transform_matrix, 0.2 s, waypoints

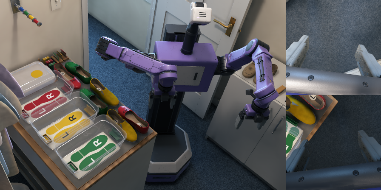R 391 -172 1095, 0 0 -100, 0 100 0, 94. L 554 202 1149, 0 0 -100, 0 100 0, 94. Base. Camera 1377 -455 2204, -68 13 -72, 7 99 11
right matrix: -1.000 -0.002 -0.004 0.391 -0.002 1.000 0.001 -0.172 0.004 0.001 -1.000 1.095; gripper: 0.094
left matrix: -1.000 0.001 -0.004 0.554 0.001 1.000 0.000 0.202 0.004 0.000 -1.000 1.149; gripper: 0.094
base: 0.000 0.000 0.000

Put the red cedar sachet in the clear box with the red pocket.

right matrix: -1.000 -0.002 0.001 0.388 -0.002 1.000 0.001 -0.172 -0.001 0.001 -1.000 1.097
left matrix: -1.000 0.001 0.001 0.551 0.001 1.000 0.000 0.202 -0.001 0.000 -1.000 1.151
base: 0.009 0.000 -0.002
